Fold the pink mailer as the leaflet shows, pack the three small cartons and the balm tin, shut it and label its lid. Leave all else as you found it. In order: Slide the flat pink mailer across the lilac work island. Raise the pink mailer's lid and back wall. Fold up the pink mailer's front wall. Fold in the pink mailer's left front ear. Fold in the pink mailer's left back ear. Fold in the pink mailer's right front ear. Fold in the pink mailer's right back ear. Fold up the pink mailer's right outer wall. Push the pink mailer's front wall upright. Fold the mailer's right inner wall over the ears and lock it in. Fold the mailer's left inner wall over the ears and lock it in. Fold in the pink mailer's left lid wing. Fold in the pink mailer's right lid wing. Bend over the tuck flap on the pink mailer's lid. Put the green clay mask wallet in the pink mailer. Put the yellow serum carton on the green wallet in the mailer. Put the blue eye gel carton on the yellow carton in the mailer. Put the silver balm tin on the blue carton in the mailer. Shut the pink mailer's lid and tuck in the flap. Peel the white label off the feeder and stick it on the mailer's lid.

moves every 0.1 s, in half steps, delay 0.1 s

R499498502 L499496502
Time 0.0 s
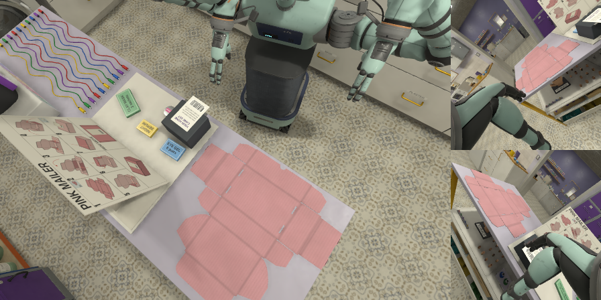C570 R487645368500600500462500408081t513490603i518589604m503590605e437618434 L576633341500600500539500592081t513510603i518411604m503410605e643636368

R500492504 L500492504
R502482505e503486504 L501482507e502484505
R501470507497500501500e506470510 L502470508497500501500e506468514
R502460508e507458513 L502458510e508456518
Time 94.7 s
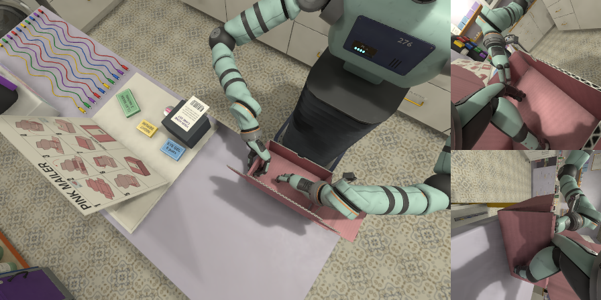C570 R508679295463574444583500445008t514528604i517549604m504549604e486649401 L539682281498600500585502447081t513507602i518411604m503410605e629656272

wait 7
Lm504506502
hold
hold
hold
hold
hold
hold
Lm503507502
hold
hold
hold
hold
hold
Lt501499500
Rt501520492i500492497m500496498
R499512502t503531484i500484493m500492496
R499510502t504535480i499482491m500491495
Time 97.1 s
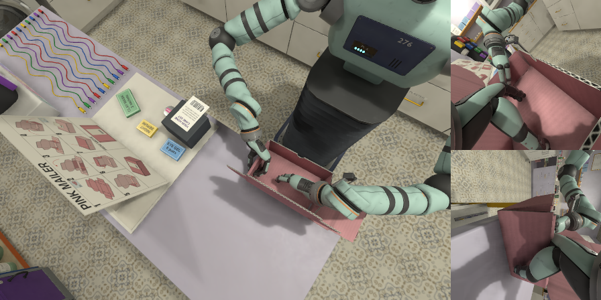C570 R508679295463574444583500445005t515530604i519546603m504547603e486649401 L539682281497600501585503447081t513508602i518411604m504410605e629656272

Rt504535479i498483491m500490495 Lt501498501
Rt503535479m501491496
hold
Ri499483491
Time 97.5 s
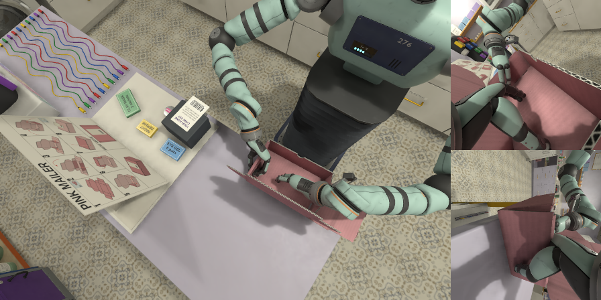C570 R508679295462574444583501444003t515530604i517546603m504546604e486649401 L539682282497600501585503447081t514508603i518411604m504411605e629656272

Lt500498500
hold
hold
Lm502506502
hold
hold
hold
Lt499498500
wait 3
R501514503494498506500t503532482i499485492m499492496
R501518503t503530484i499487493m499493496
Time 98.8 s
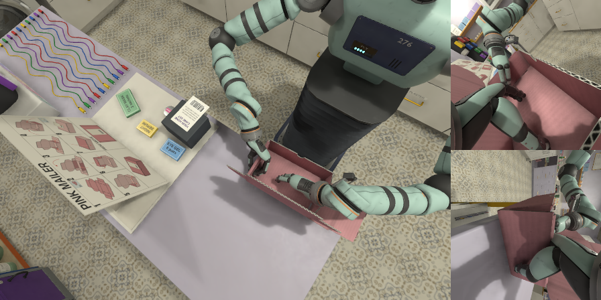C570 R508679295462574444583501444003t515530604i518546603m505546604e486649401 L539682282497600501585503447081t514508602i518411604m504410605e629656272

R500520500496498507500t502529486i499487494m499493497 Lm502506501
R500524500t502528486i500488494m500494497
R499526502494496506500t502527487i501489495
R499528502
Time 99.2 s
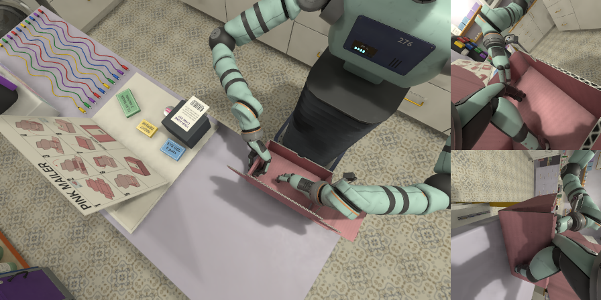C570 R508679295461574446583503445004t514530604i518546603m503546603e486649400 L539682282497600500585502447081t513508602i518411604m503410605e629656272

Rt502526488m501495498 Lm503506502
Ri498490496
hold
R499528502493498505500
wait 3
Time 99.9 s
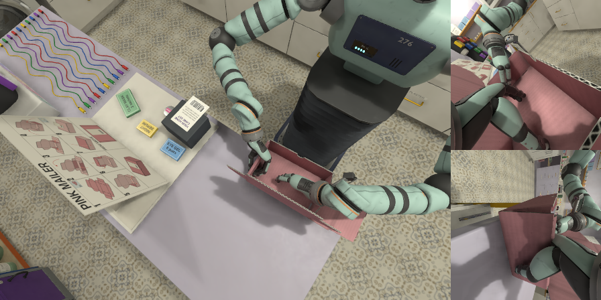C570 R508679295461575446583504445004t513529604i517546603m504546604e486649399 L539682282497600500585502447081t513507602i518411604m503410605e629656272

hold
Rt503525488
Lm504507502
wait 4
Rt503523490i501492496m500496498
Rt502519493i501494498m500497499
Rt502517494i500496498m500498499
R497528501t502515495i500497499m500499500
Rt501513496i500498499
Ri500499500m500499500
Rt501512497m500500499 Lt500499501
Rt501511497i500499500
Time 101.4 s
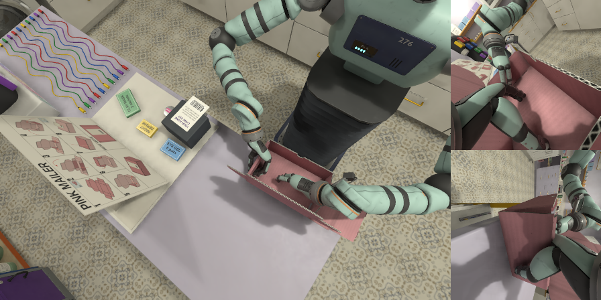C570 R508680295461575446583504445006t512528604i517546604m503547604e486649399 L540682282497600501585503447081t513507602i518411604m505411605e629656272

hold
Ri500499499 Lm501506502
Rm500499500 Lm500505502
Rt502510497
Ri500499500 Lt501499500
Lm499504502
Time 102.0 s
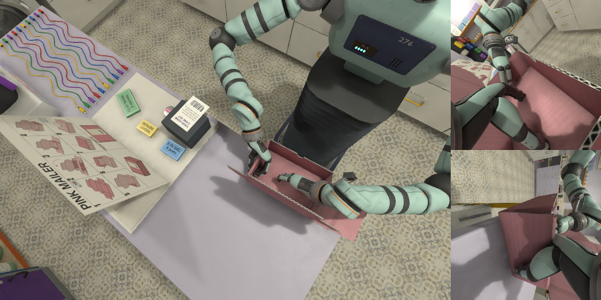C570 R508680295461575447583504445006t512528604i518547604m503547604e486649399 L540682282497600501584503447081t513507603i518411604m505411606e629656272

Lm499504501
hold
Lm499504501
hold
Lm498504501
Lm498503501
hold
Lm498503502
hold
Lt502499500
Lm498502501
hold
Lm497502501
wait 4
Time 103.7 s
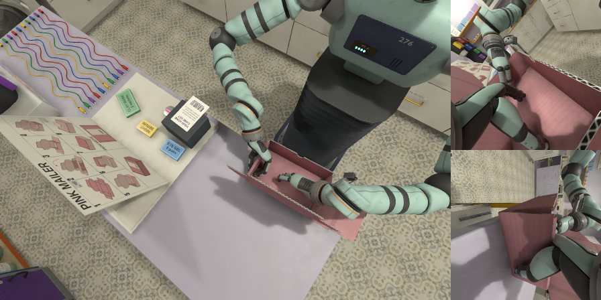C570 R508680295461575446583504445007t512528604i518547604m503547604e486649399 L540682282498600501584502446081t513507603i518411604m504411605e629656272

Lt503499500
Lm497501501
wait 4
Lm496501501
hold
hold
hold
Lt503500500
hold
Lm499501501
hold
Lm500501501
hold
hold
Lm501502501
hold
Lm501502502
hold
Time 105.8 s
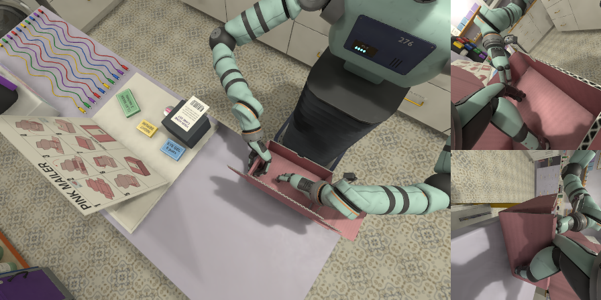C570 R508680295461575447583504445006t512528604i518547604m503547604e486649399 L540682282498600501584502446081t514507602i518411604m503410605e629656272

Lm501502502
hold
hold
Lt502499500m501502501
hold
Lt501499500
Lm502502501
hold
hold
Lm502503501
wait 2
Lt500499500
hold
